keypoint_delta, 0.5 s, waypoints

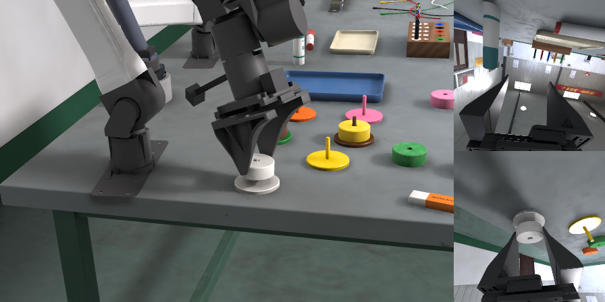R 18 408 878, 29 92 -28, 65 3 76, 49. L 137 335 1529, 93 22 -31, 32 -2 95, 75. Camera 443, -2 41 91, 100 5 0

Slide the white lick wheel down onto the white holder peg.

R499514498514498502509494494
